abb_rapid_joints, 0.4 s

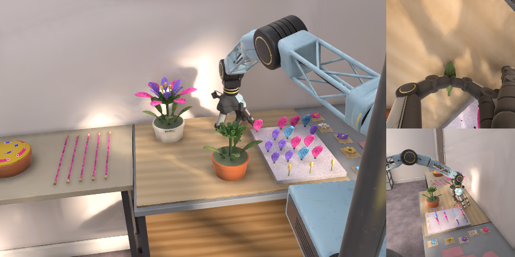R joints -20 76 -15 50 18 55 61, 926 221 28, 0 0 -100, 57 -82 0, 0, tips 0 -13 158, 30 116 164, 0 7 160, -30 115 165. Torso joints 597. Camera -433 467 864, 86 -6 -51, -9 -100 -3
MoveAbsJ [-20.3,76.4,-14.8,50.1,17.7,55.3,61.5], vmax, fine, tool0;
g_MoveTo 0.0;
Set_thumb [0.0,-13.1,158.0];
Set_index [30.3,115.6,164.4];
Set_middle [0.0,6.9,160.0];
Set_ring [-30.3,114.9,165.3];
Set_torso [596.8];

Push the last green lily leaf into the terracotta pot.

MoveAbsJ [-20.4,76.2,-14.8,50.2,17.7,55.4,61.5], vmax, fine, tool0;
Set_thumb [0.0,-12.1,157.7];
Set_index [30.3,115.3,163.7];
Set_middle [0.0,4.3,158.7];
Set_ring [-30.3,119.2,161.5];
